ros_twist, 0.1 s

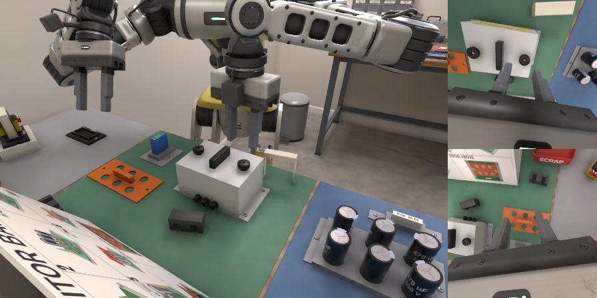R 434 -204 197, 46 2 -89, 1 -100 -2, 45. L 434 102 154, 3 -1 -100, 40 92 0, 38. Base. Camera 863 171 408, -82 -20 -54, -22 97 -2

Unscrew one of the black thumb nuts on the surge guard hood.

right_twist: {linear: {x: 0.000, y: 0.000, z: 0.000}, angular: {x: 0.00, y: 0.00, z: 0.00}}
right_gripper: {position: 0.045}
left_twist: {linear: {x: 0.001, y: 0.000, z: -0.008}, angular: {x: 0.01, y: 0.08, z: -0.21}}
left_gripper: {position: 0.038}
cmd_vel: {linear: {x: 0.000, y: 0.000}, angular: {z: 0.00}}
